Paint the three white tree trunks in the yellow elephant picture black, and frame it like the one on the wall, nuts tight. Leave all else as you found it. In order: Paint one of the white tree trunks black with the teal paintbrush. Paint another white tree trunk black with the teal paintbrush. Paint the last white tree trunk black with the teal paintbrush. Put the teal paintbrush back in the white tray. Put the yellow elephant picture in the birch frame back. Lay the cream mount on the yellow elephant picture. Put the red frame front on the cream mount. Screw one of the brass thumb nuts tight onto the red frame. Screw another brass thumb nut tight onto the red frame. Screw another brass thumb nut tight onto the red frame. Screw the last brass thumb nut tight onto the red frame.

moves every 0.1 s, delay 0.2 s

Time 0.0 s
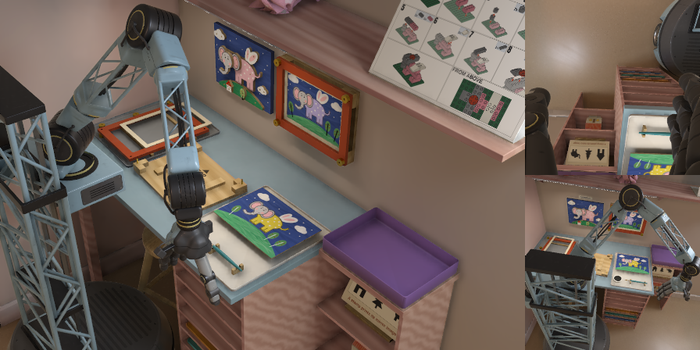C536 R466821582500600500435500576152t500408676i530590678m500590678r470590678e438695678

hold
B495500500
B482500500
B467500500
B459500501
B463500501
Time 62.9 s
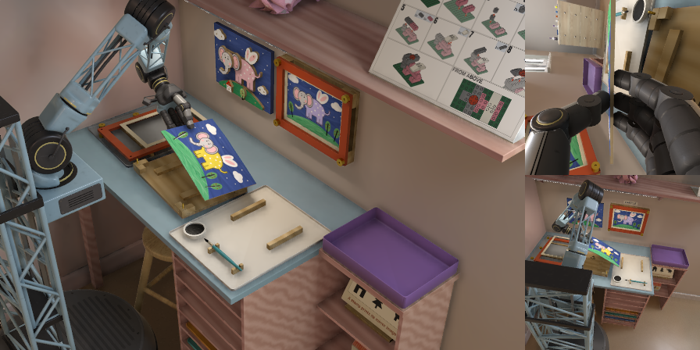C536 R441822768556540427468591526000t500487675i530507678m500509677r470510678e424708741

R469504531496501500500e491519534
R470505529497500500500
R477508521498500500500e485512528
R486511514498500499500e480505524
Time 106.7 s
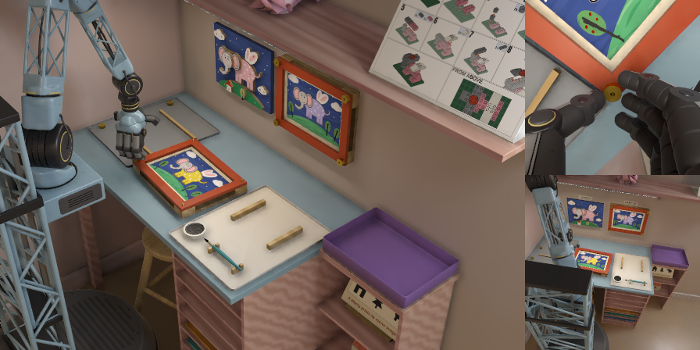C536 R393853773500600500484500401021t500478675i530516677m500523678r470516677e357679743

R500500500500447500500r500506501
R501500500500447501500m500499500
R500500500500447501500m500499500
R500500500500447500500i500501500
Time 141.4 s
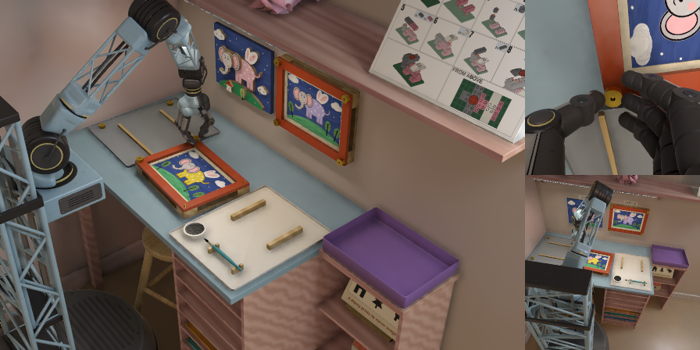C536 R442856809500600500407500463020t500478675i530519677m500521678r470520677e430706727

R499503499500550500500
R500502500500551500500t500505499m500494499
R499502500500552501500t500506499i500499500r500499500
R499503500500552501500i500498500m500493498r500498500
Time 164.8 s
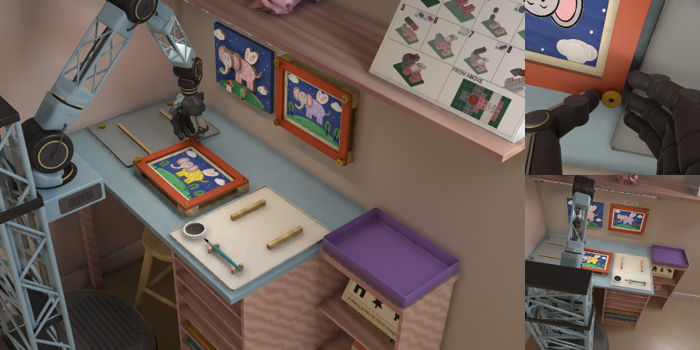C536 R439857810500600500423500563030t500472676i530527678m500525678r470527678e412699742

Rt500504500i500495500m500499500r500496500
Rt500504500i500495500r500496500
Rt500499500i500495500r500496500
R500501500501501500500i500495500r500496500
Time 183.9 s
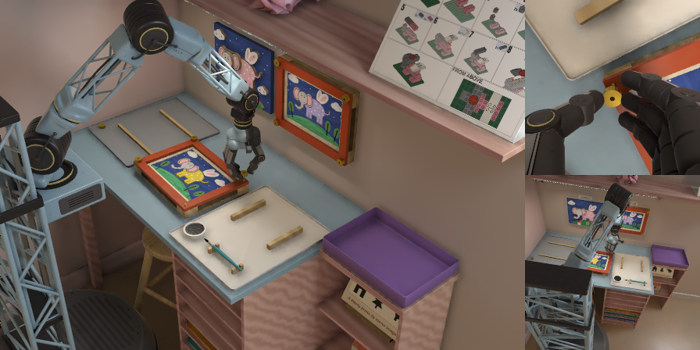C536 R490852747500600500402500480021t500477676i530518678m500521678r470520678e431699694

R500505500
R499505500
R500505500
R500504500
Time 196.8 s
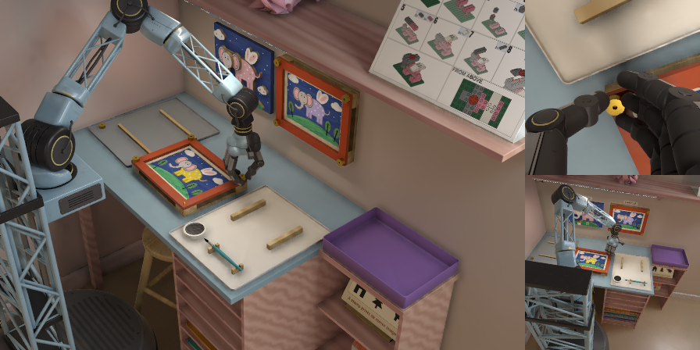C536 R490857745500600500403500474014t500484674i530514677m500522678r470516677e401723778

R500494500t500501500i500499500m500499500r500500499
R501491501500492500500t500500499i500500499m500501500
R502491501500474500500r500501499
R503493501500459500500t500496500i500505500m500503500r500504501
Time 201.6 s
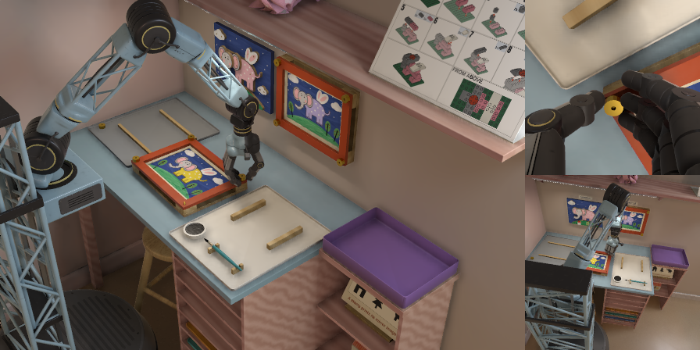C536 R489857746500600500401500485020t500478675i530520678m500521678r470520678e432700698

R494500501500550500500i500497499
R495500502500552499500i500497499m500496499r500497499
R495500504500552500500t500505499
R496500505500552500500i500498500e488496530
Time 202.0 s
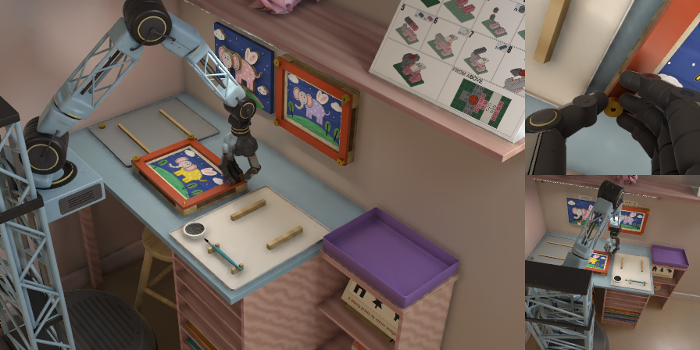C536 R487857746500600500411500546012t500483674i530516677m500518677r470517677e429698705

R497500505500552500500m500496499e487497531
R497500506499552500500i500499500m500495499r500497500e488499529
R499500506499552500500t500504499i500499500
R500500506499551500500r500496499
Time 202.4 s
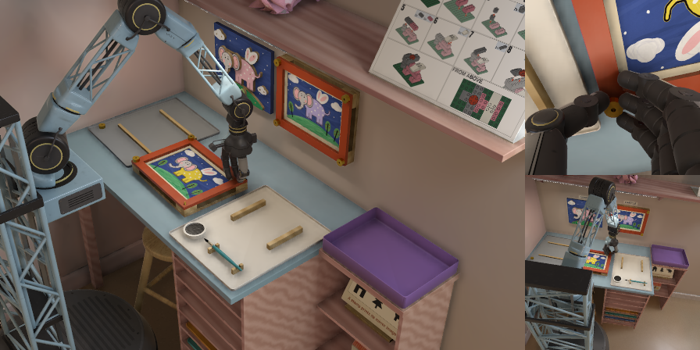C536 R485857747500600500470500595010t500484674i530514676m500518677r470517677e423696716

R500500506500551500500i500499500m500494499
R501501505500552500500t500505499i500499500
R502501505500552500500r500496499
R503501504499551500500t500505498i500499500
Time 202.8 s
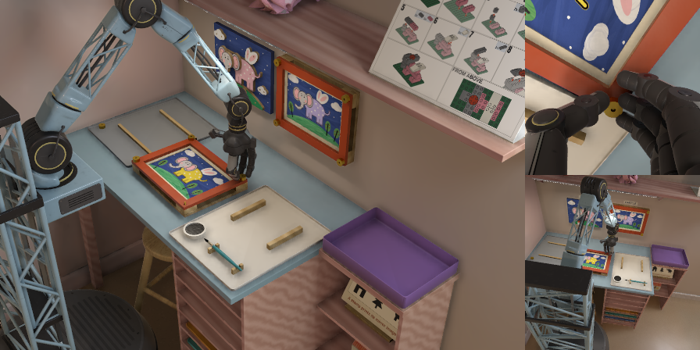C536 R485857750500600500545500589010t500484674i530513676m500517678r470517677e419697727

R504501504499551500500i500499500m500494498r500495499e491508530
R505501503500551500500t500505498e491509529
R505501502500552500500i500499500
R505501500500552500500
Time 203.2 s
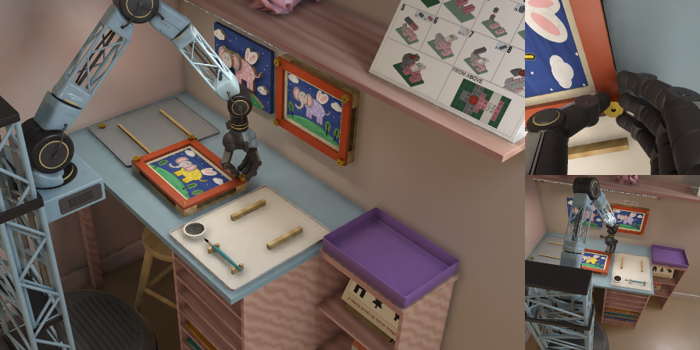C536 R487857752500600500595500532009t500485674i530512676m500517678r470517678e415699739

R505501499499551500500
R504501498499551500500t500504499
R504501498500551500500
R503501497500550500500
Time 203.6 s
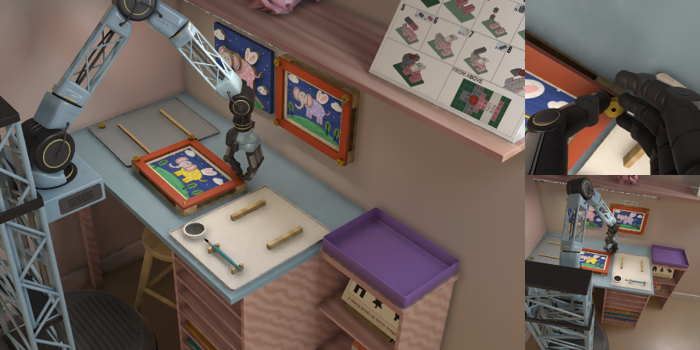C536 R490857752500600500590500456009t500485674i530512676m500517678r470517678e412703750

R502501495500549500500t500502499i500501500m500496498r500495498e493514524
R502501496500549500500t500501500i500501501m500498500
R500501496500549500500m500499500r500494498
R499501495499549500500t500496502i500504502m500503502r500495499
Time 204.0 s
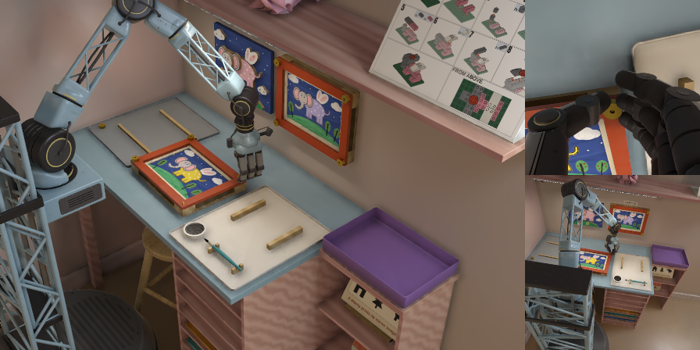C536 R492857750500600500536500407004t500486674i530512676m500514676r470521679e409709759

R498500494500549501500i500503501m500502501r500495500
R497501496500548501500r500493499e493516520
R497502496500547500500r500491498e492517521
R495502497500547500500r500490497e492517520
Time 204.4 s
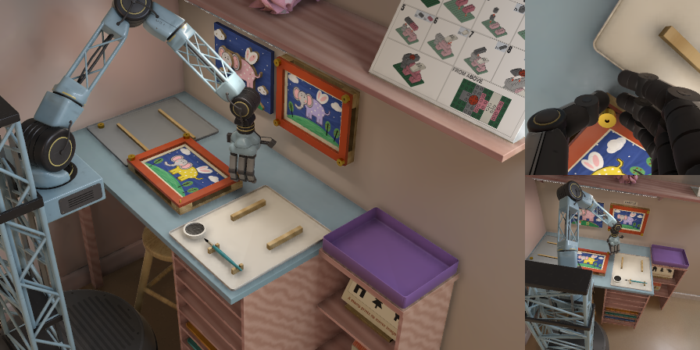C536 R492857747500600500465500407008t500483676i530515678m500515678r470521680e406714767

R495502498500540500500r500491497
R497501499500522501500r500492497
R499501501500507501500
R499501500r500498499
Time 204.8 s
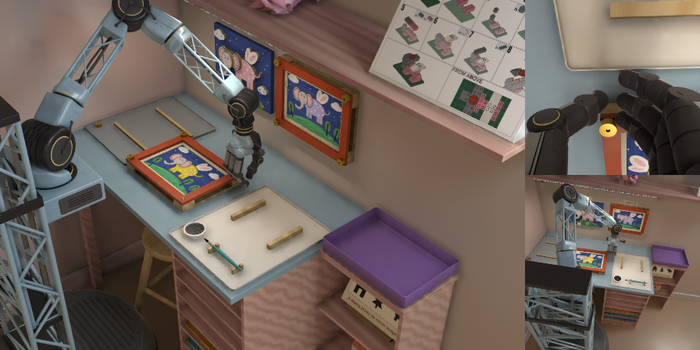C536 R491857746500600499417500444009t500483676i530516678m500515678r470514678e402721775

Rr500503501
R500497499t500497500i500502500m500503500r500507501
R500491500t500494500i500506500m500506500r500510501
R499488501500492500500t500491500i500509500m500509500r500511501
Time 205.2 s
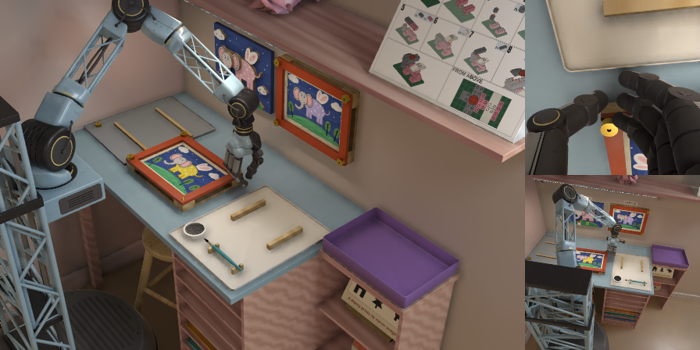C536 R491857746500600499416499446010t500482676i530516678m500515678r470512677e402722776

R498490503500475500500t500490500i500510500m500510500r500511500
R497493506500459500500t500492500r500508500
R495496509500453500500i500504500e499481484
R493498512500451500500m500502500e499483485
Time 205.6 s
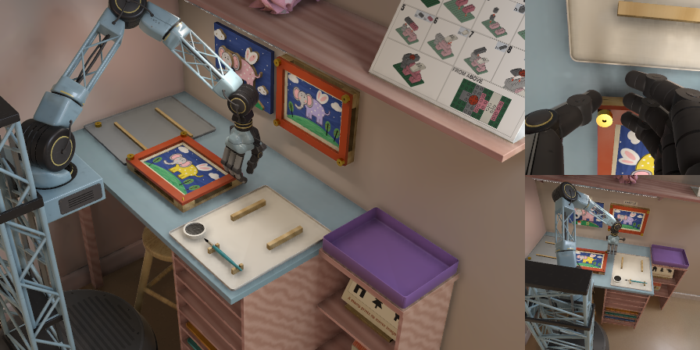C536 R490853747500600499432499427029t500473676i530525678m500525678r470525678e401717773

R493500513500450500500e500484484
R493500513500450500500
R493500513501449500500
R493500513500449500500
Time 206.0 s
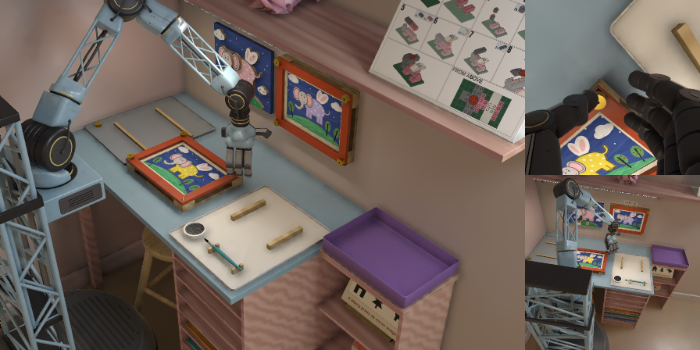C536 R488853752500600499499499400035t500470676i530528678m500528678r470528678e401710766

R495499510500449500500
R496499507500449501500
R498500503500449501500
R499500501501449500500e510491478
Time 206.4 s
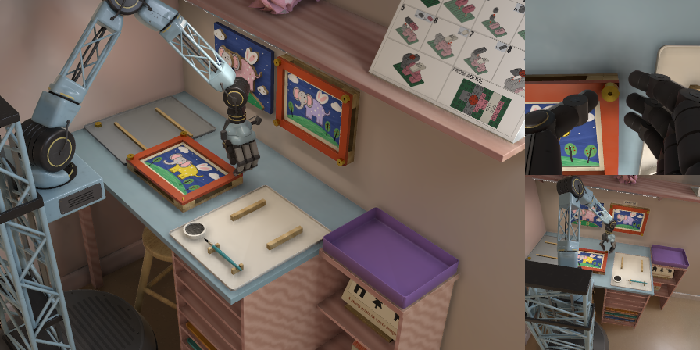C536 R485853757500600499570499428035t500470676i530528678m500528678r470528678e402703758

R500500500501449500500
R500500500500451500500
R500508500500462500500
R500516500500475501500
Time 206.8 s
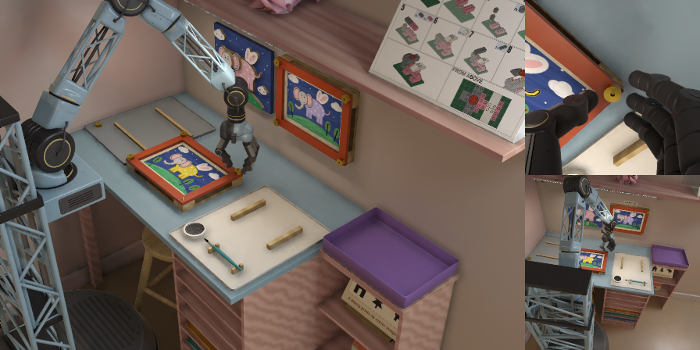C536 R484853758500600500600500497035t500470676i530528678m500528678r470528678e406699748

R500514500500488501500
hold
hold
hold
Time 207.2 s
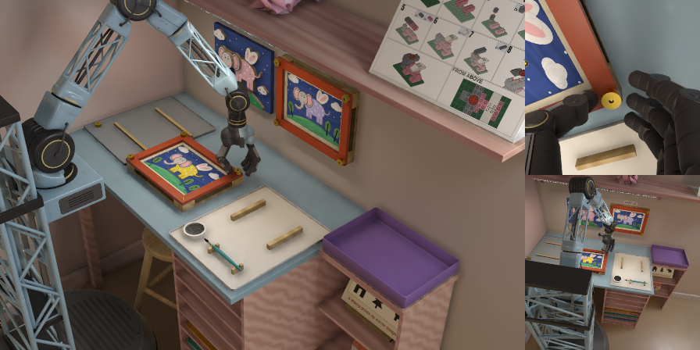C536 R485857758499600499596501529035t500470676i530528678m500528678r470528678e412700744

R500501499t500501500i500499500m500499500r500499500
R500501498t500505500i500495500m500495500r500496500
Rm500492500r500492500
Rt500505500i500495500m500495500r500495500
Rt500505500i500495500m500495500r500495500
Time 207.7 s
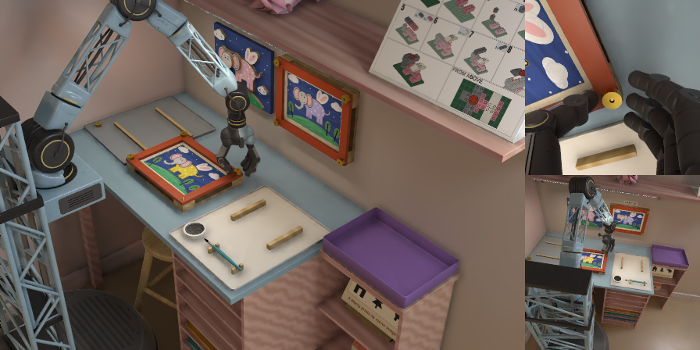C536 R484857757499600499596501529033t500471676i530526678m500527678r470527678e412700744

Rt500505500i500495500m500499500r500496500
Rt500505500m500501500
Rt500502499i500499499m500498499r500500499
R501501498t500506498i500498499m500495499r500499499
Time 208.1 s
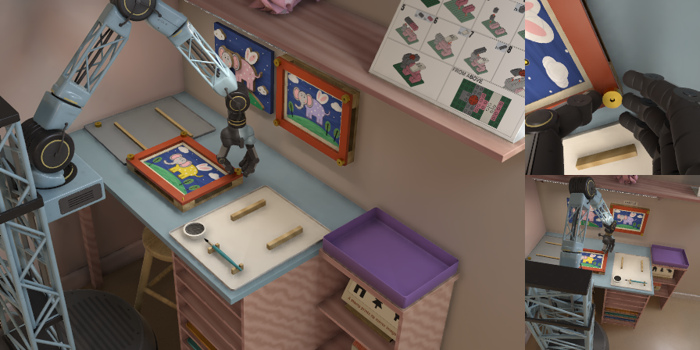C536 R484857757499600499596501529023t500475676i530520678m500522678r470520678e412700744

R502501496t500510496i500497498m500493498r500497498
R503501493t500510496i500496499m500493498r500496499
R505501489t500510496m500492498r500496499
R506500486t500509497
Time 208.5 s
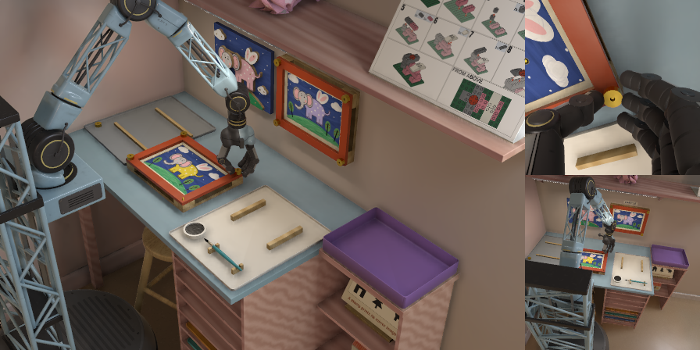C536 R485857757499600499596501529021t500478675i530517677m500521678r470517676e412700744

R506500485i500499500
R506500486
R506500486m500491497
R505500489
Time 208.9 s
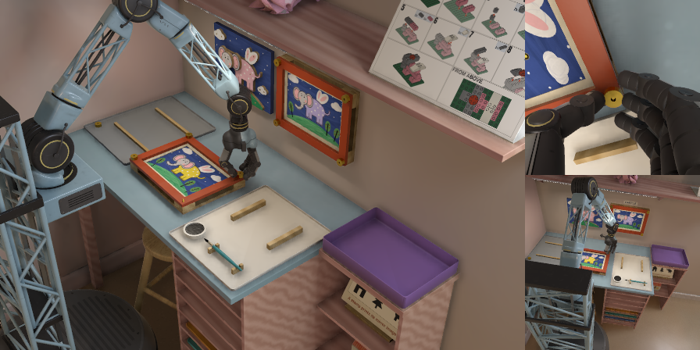C536 R487857752500600500596501529020t500478675i530514676m500522678r470514676e414700741

R503500492
hold
R501500497
hold
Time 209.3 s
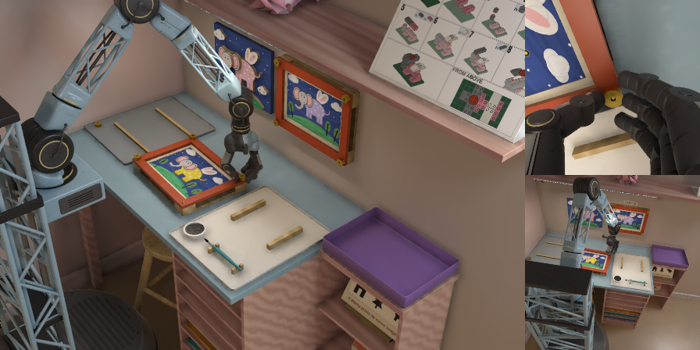C536 R488857748500600500596500529020t500478675i530514676m500522678r470514676e415700739

hold
R501501499t500516494i500495498m500487496r500496499
R501501501t500525489i500490496m500482494r500491497
Rr500491497
R502501501500501499500t500525489i500494498m500480493r500493498
R502501500500503499500i500497499m500478492
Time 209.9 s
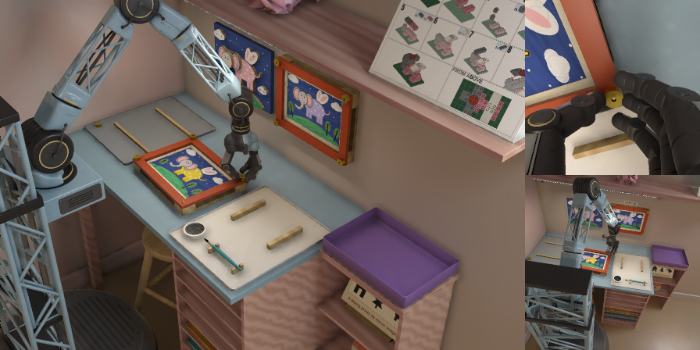C536 R488857748499600500596501529018t500481674i530508674m500522678r470509674e415700739

R502501500500504500500i500498500m500476492
R502501500500506500500i500498500m500475491r500498499
R502501500500508500500
R502501500500512500500
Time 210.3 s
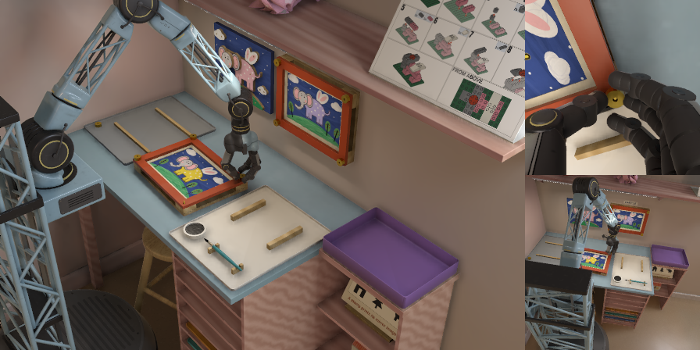C536 R488857748500600500597500525018t500482674i530503673m500523679r470504673e415700740

R502501500500517500500
R502501500500526500500
R502501499500535500500
R502501499500540500500e492508522
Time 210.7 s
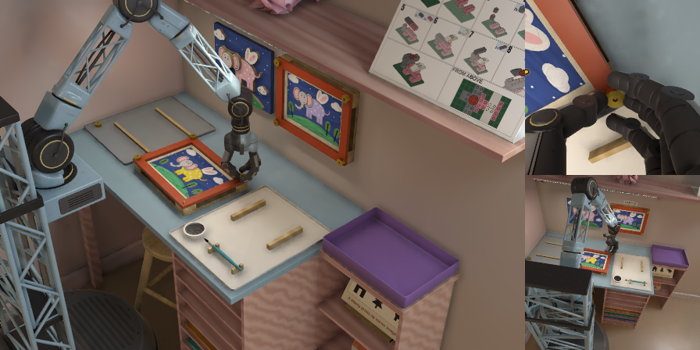C536 R488857748500600500600500504018t500482674i530502673m500523679r470503672e414700742

R502501499499541500500
R502501499499540500500
R502501498500540499500
R502501498500541500500
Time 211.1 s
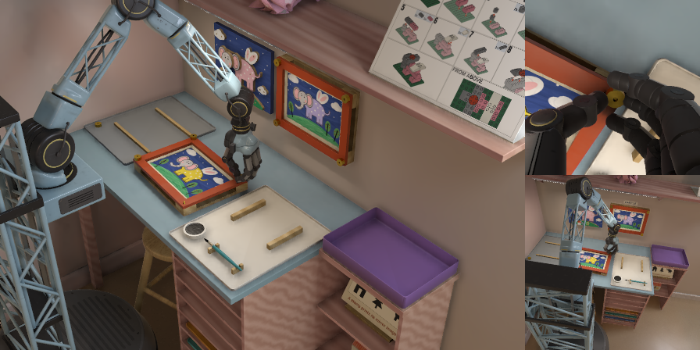C536 R488857749499600500586500449018t500482674i530502672m500524679r470503672e411703750

R501501498500541500500
R501501499499541500500
R500501498499541500500
R500501498500540500500t500522490m500473490e492513521
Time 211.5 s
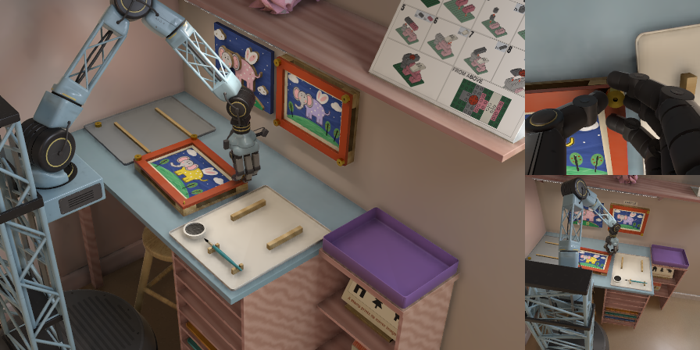C536 R488857749500600500543500410018t500482674i530502672m500524679r470503672e408707757

R500501498500540500500
R499502499500541500500
R497503499500539501500t500518492i500499500m500469487
R496503500500525501500t500515494m500467487r500499501
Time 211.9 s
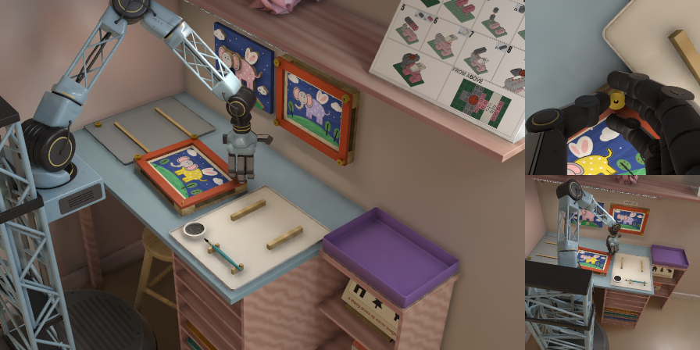C536 R489857748501600500485500401016t500487673i530502672m500526681r470503672e404712766

Rt500515493i500498500m500477492r500498500
R497504502t500516493m500476492
R497504502500501501500t500516492r500498499
Rt500511495m500480494r500499500
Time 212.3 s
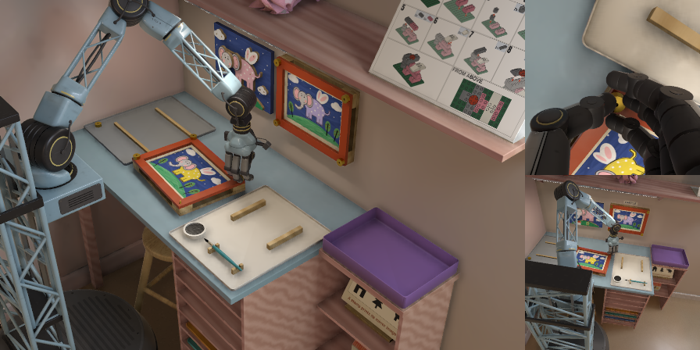C536 R489857747501600500458500409007t500493670i530501673m500524680r470502673e403714770

R496502501t500503498m500492498
R497500501t500499500i500501500m500499499r500501500
R498496501t500498500i500502500m500500499r500502500
R498493501499497500500t500498500m500500499r500503500
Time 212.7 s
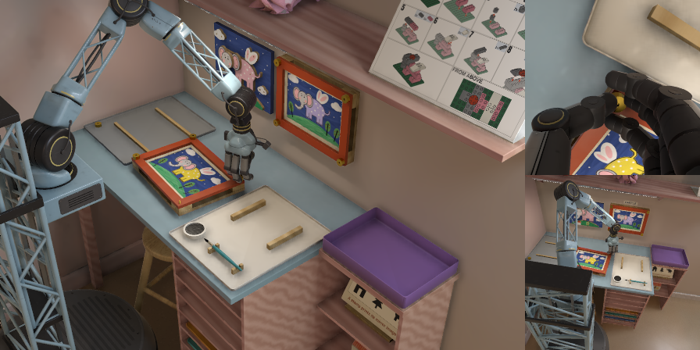C536 R489857748500600500458500409008t500494670i530500672m500525681r470501672e402714770

R495492500496480501500t500498500i500502500
R493494499493461502500t500494502i500507502m500502500r500508502
R496496500495452501500t500487504i500516504m500503499r500515504e496488491
R498498500498452501500t500482504i500520504m500505498r500519504
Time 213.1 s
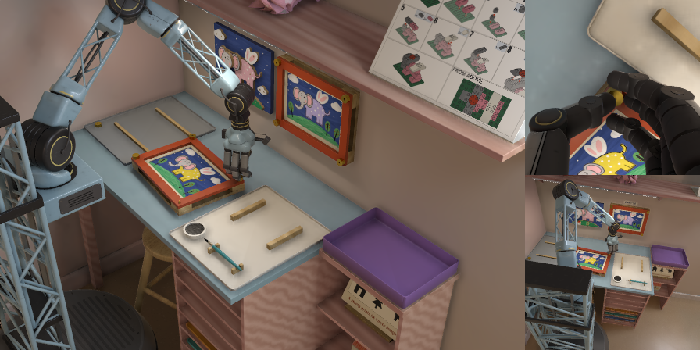C536 R487854748500600496477496403011t500491670i530503673m500525680r470503672e400713769

R499500499500452500500t500484503i500518503r500517503
R500502499500454500500t500489502i500512502r500511502
R500507500500465500500m500499500r500506501
R500514501500478500500t500497501r500503501
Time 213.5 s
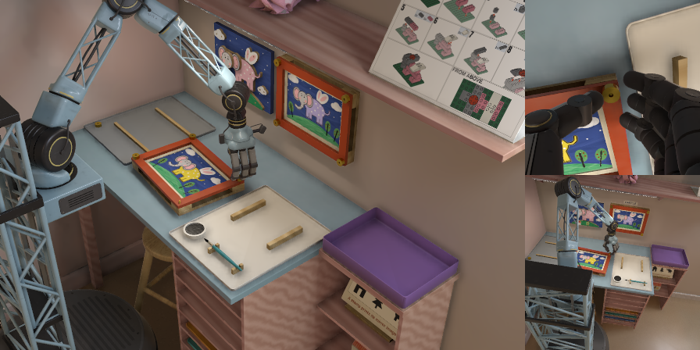C536 R486854747503600494548493412032t500475675i530523677m500530678r470523677e401706762

R500512500500489500500
hold
Rt500498501r500501500
Rt500497501i500501500
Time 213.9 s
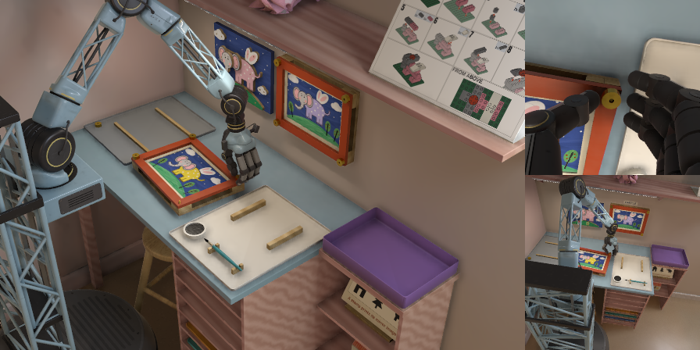C536 R487857748505600495571493430033t500472675i530527678m500529678r470527678e405704757

Rt500499501i500499500m500498500r500499500
R499504499t500503501i500496500m500495500r500495500
R498504498m500495500
R498504498t500503501i500496500m500495500r500495500
Rt500503501i500496500m500495500r500495500
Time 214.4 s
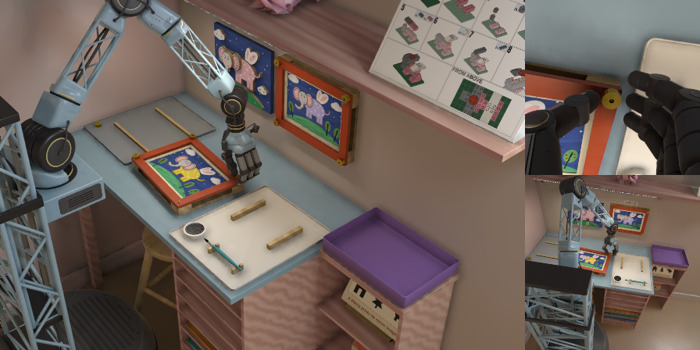C536 R486857748505600495571493430031t500473675i530526678m500527678r470526678e405704756

Rt500504501i500496500m500499500r500495500
Ri500496500r500495500
Rt500505500i500496500m500500499r500495500
R500505499499502499500t500505500i500496500r500495500
